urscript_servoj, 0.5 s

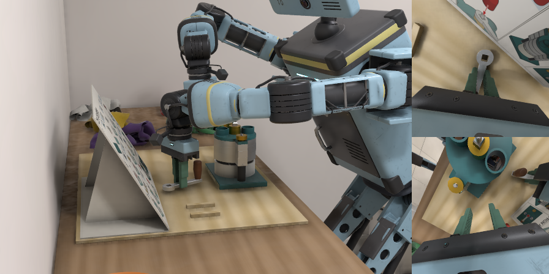R joints 147 25 -111 102 118 -75 118, 471 -78 155, -6 8 -100, 76 65 1, 38. L joints 120 14 -97 72 92 -83 -106, 588 63 30, 0 0 -100, 28 -96 0, 15. Torso joints 370. Base. Camera 1023 1486 536, -33 -91 -25, -94 34 -1
servoj([2.5733, 0.4413, -1.9320, 1.7882, 2.0556, -1.3012, 2.0617]) # right
rq_move(167) # right
servoj([2.0861, 0.2517, -1.6998, 1.2653, 1.6095, -1.4476, -1.8477]) # left
rq_move(220) # left
set_torso([0.370])
set_base([0.000, 0.000, 0.0000])

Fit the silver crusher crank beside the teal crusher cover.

servoj([2.3203, 0.4183, -1.9386, 1.2149, 2.1520, -1.3242, 1.7819]) # right
servoj([2.2807, 0.2570, -1.6307, 1.2962, 1.7522, -1.6082, -1.8042]) # left
rq_move(255) # left
set_base([0.000, 0.000, 0.0005])
